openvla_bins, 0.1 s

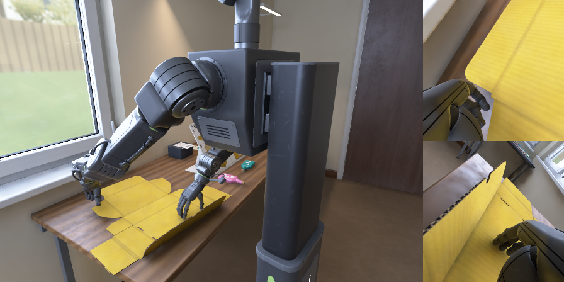R -72 273 952, -4 95 32, -72 20 -67, 77, tips 13 -4 104, 17 85 105, 3 86 105, -11 86 102, -23 84 88. L -452 259 995, 18 98 10, 38 2 -92, 31, tips 12 -9 91, 13 -69 91, 5 -37 62, -8 -33 56, -18 -33 50. Base. Camera 552, -1 -96 -29

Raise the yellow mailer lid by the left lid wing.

128 128 128 128 128 128 242 128 128 128 128 128 128 127 128 128 128 128 128 128 128 128 129 132 129 126 128 127 97 128 128 128 128 128 128 128 128 128 128 128 128 128 128 128 128 128 128
